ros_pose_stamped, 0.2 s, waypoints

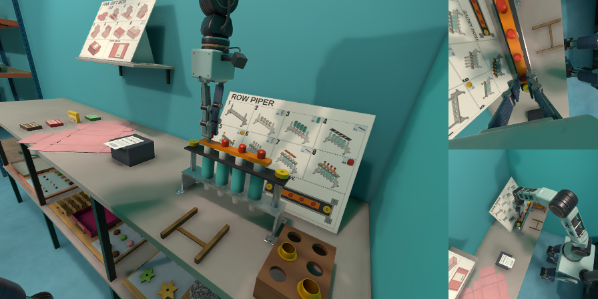R 497 -158 1012, 0 0 -100, -100 2 0, 17. Base. Camera 89 -453 1165, 79 48 -39, 54 -83 8
pose: {position: {x: 0.4973, y: -0.1581, z: 1.0118}, orientation: {x: -0.701, y: 0.714, z: 0.001, w: 0.002}}
gripper: {position: 0.0175}
base: {forward: 0.0000, left: 0.0000, turn_left: 0.000}

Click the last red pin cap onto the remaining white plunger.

pose: {position: {x: 0.4973, y: -0.1581, z: 1.0068}, orientation: {x: -0.700, y: 0.714, z: 0.000, w: 0.002}}
gripper: {position: 0.0000}
base: {forward: 0.0000, left: 0.0001, turn_left: 0.000}
